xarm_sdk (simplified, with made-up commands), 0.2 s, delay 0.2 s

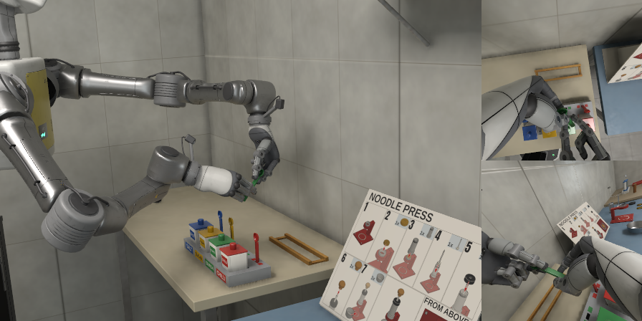R 670 -166 203, 65 54 -53, 64 -77 0, 3, tips 16 37 134, 17 64 135, 7 49 67, -11 47 60. L 698 -140 230, -45 -63 -63, -51 -40 76, 0, tips 17 -42 134, 18 -59 135, 7 -48 68, -11 -47 60. Base. Camera 543 -1687 612, 7 98 -21, 99 -8 -6
right.set_servo_cartesian([669.8, -165.9, 202.7, 179.9, -57.9, 39.7])
right.set_gripper_position(28)
right.move_thumb(16.3, 36.7, 133.9)
right.move_index(17.1, 63.7, 135.4)
right.move_middle(6.6, 49.1, 67.4)
right.move_ring(-10.7, 47.0, 60.1)
left.set_servo_cartesian([697.7, -140.0, 230.2, 129.4, -8.2, -42.3])
left.set_gripper_position(0)
left.move_thumb(17.1, -41.9, 133.8)
left.move_index(17.6, -59.1, 135.3)
left.move_middle(7.0, -48.5, 68.2)
left.move_ring(-11.0, -46.5, 60.4)
base.move(0.0, 0.0, 0.0)

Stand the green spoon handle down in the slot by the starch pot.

right.set_servo_cartesian([612.9, -198.1, 206.6, 180.0, -55.2, 44.7])
right.set_gripper_position(152)
right.move_thumb(14.1, 25.6, 133.9)
right.move_index(16.2, 76.0, 135.4)
right.move_middle(6.6, 48.6, 72.6)
right.move_ring(-10.7, 43.9, 66.8)
left.set_servo_cartesian([697.1, -137.3, 219.4, 139.0, -10.2, -46.6])
left.move_thumb(18.1, -52.4, 130.3)
left.move_index(19.4, -47.2, 130.5)
left.move_middle(7.0, -47.9, 68.3)
left.move_ring(-11.0, -46.5, 60.5)
